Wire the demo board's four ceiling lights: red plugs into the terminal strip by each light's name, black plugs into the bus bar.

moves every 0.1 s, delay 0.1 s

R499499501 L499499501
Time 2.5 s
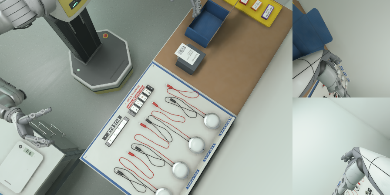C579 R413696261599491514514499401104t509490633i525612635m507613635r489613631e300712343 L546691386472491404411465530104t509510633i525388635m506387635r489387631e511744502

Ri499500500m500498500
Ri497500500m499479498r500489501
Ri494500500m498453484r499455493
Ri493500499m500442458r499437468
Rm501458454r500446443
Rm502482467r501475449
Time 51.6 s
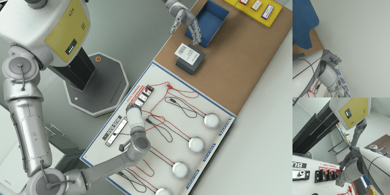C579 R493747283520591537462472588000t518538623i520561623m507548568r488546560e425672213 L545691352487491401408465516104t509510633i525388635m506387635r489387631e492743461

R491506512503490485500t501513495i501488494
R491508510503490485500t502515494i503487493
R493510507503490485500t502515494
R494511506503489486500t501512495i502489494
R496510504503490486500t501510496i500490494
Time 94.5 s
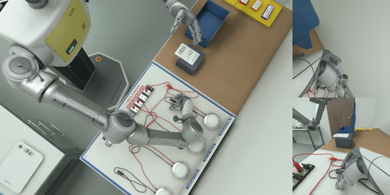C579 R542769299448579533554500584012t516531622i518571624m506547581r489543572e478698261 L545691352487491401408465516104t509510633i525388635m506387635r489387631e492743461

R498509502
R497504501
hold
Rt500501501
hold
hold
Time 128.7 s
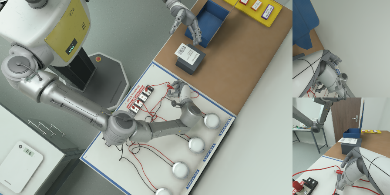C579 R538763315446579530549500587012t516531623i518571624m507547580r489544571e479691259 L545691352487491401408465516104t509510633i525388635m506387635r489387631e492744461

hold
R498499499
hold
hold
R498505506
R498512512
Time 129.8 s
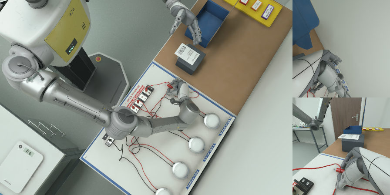C579 R538772320446579530549500587012t516531622i518571624m507547580r489544571e480698264 L545691352487491401408465516104t509510633i525388635m506387635r489387631e492743461

hold
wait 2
Rt500499501i500498500
Ri501495500
Ri501495500
Rt500499501i501495500
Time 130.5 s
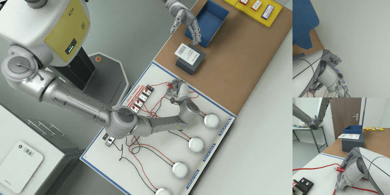C579 R538772320446579530549500587012t516530621i518569624m507547580r489544571e480698265 L545691352487491401408465516104t509510633i525388635m506387635r489387631e492744461

Ri501495500
Ri500494500
Rt500500501i500498499
Rt500506500i500494497m500500499r500500499
Rt501512498i502490494m500500496r500500497
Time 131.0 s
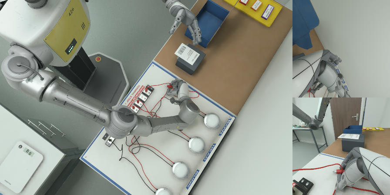C579 R538772320446579530549500587009t516530621i519562624m507547580r489544571e480698265 L545691352487491401408465516104t509510633i525388635m506387635r489387631e492744461

Rt501515497i503487493
Rt501514497m500500496r500500497
Rt501514497m500500497r500500497
Rt501514497m500500497r500500497
R499500500t501514497m500500497r500500497
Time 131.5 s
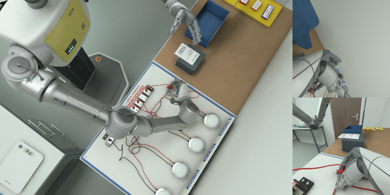C579 R538772319446579530549500587004t517532621i521558621m507547575r489544567e480698265 L545691352487491401408465516104t509510633i525388635m506387635r489387631e492744461

R498496500501499499500t501514497m500500497r500501497
R497490501501497496500t501514497i500491496m500500497r500501497
R495483500502495492500t501514496i500490495m500500497r500501497
R493477498503493489500t501514496i501489495m500501497
R491477497503493489500t501514495i502488494r499501498
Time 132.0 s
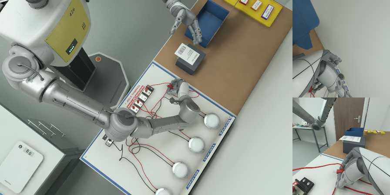C579 R538768320451582528544495590003t517533622i519559622m507547570r489545561e478692259 L545691352487491401408465516104t509510633i525388635m506387635r489387631e492744461

R494484498502495493500t501514495r499502499
R497494499t501514495m500501499
Rt501514495
Rt501514496
Rt501514496
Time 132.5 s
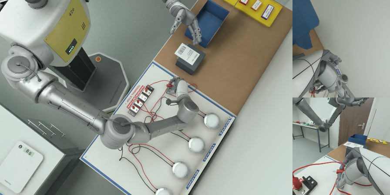C579 R536763319457586527537490592004t517534622i519559622m507549567r488547560e477689256 L545691352487491401408465516104t509510633i525388635m506387635r489387631e492744461

R498498500500500499500t501514496
R496495499501498496500t501514495e499497497
R495490498503496493500t501514495e497494493
R494486498505494489500t501514495
R492483498506492486500t501514495
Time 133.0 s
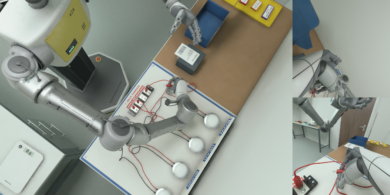C579 R536760319462588528533484593004t517534622i519559622m507549567r488547560e475686252 L545691352487491401408465516104t509510633i525388635m506387635r489387631e492744461

R490480497506492484500t501514495
R490478496506492484500t501514495
R487477494506491485500t501514495
R484478493506491485500t501514495
R481481490507491485500t501514495
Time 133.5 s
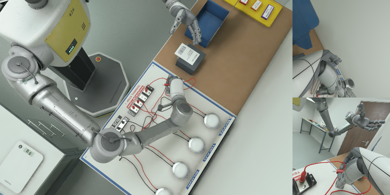C579 R532750317482593533513469594004t517534622i519559622m507549567r488547560e468683242 L545691352487491401408465516104t509510633i525388635m506387635r489387631e492744461

R479485486507492485500t501514496
R477491484506492485500t501514496
R476495483506491485500t501514495
R476499484506491485500t501515495i502487494
R475501486506491485500t501515495
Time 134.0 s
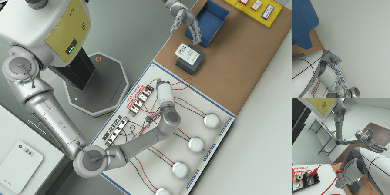C579 R522744310504591542487459590003t517534622i520558622m507549567r488547560e454685229 L545691352487491401408465516104t509510633i525388635m506387635r489387631e492744461

R473503489506491486500t501515495
R472504492506491486500t501515494
R472505496507491485500t502516494i503487493
R474506500507491485500t501516494
R478510502506491485500t502516494
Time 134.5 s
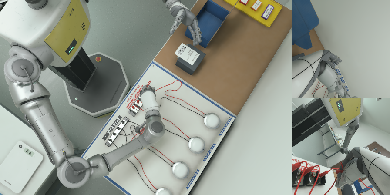C579 R509745305521581554460456581003t517534623i520558623m507549567r488547560e438692221 L545691352487491401408465516104t509510633i525388635m506387635r489387631e492744461

R483514502506491485500t502516494
R488517501506492485500t502516494
R492517500506492485500t501514495i502488494
R495516500506491484500t501510497i501493497
R498514499505491485500t501508497i501495498
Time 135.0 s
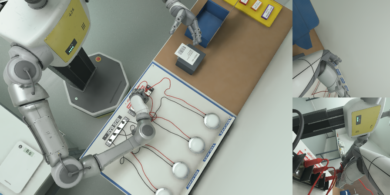C579 R501752306533566568436463568003t517534623i520557623m507549567r488547560e430703221 L545691352487491401408465516104t509510633i525388635m506387635r489387631e492744461

R499512500504493487500t501508498
R499510500504494489500t501508497
R499507500503496493500t501508497
R498505500501498496500t501508497
R499503500t501508497
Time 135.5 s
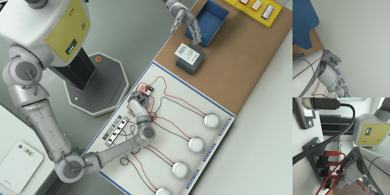C579 R501758306537551577421474556003t517534623i520558623m507549567r488547560e430711224 L545691352487491401408465516104t509510633i525388635m506387635r489387631e492744461

Rt501508497
Rt501508497
Rt501508498
Rt501508498
Rt501508498
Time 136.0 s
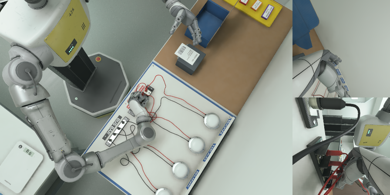C579 R501759306538551577420475555003t517534623i520558623m507549567r488547560e430712224 L545691352487491401408465516104t509510633i525388635m506387635r489387631e492744461

Rt501508497
Rt501508497
Rt501508497
Rt501508497
R499499501t501508497
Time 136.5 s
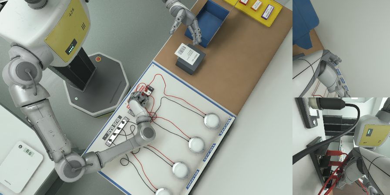C579 R501759306538551577420475555004t517534623i520558623m507549567r488547560e430712224 L545691352487491401408465516104t509510633i525388635m506387635r489387631e492744461

Rt501508497
Rt501508498
Rt501508498
Rt501508498
Rt501508497
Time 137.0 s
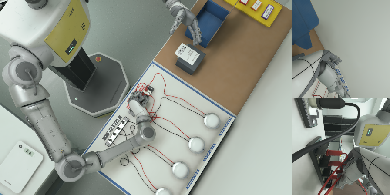C579 R501759307538551577420475555004t517534623i520558623m507549567r488547560e430712224 L545691352487491401408465516104t509510633i525388635m506387635r489387631e492744461

Rt501508497
R498499500500500498500t501508497
R497500499499500496500t501508497
R497501499499500497500t501508497
R498502500t501508497
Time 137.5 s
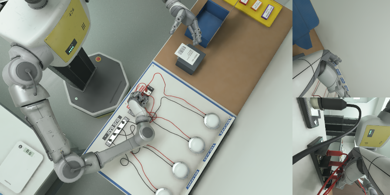C579 R500759306540550577420479555004t517534622i520558623m507549567r488547560e429712223 L545691352487491401408465516104t509510633i525388635m506387635r489387631e492744461

R499503500t501508498
R499503500t501508498
R499503501t501508498
R499504501t501508497
R499503500t501508497
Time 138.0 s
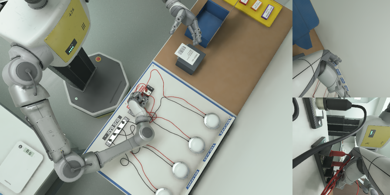C579 R501761306540550577419479555004t517534623i520558623m507549567r488547560e429713224 L545691352487491401408465516104t509510633i525388635m506387635r489387631e492744461

Rt501509497i501493497
Rt501510497i502491496
Rt501512496i502490495
Rt501513496i502488494
Rt501514495i502487493
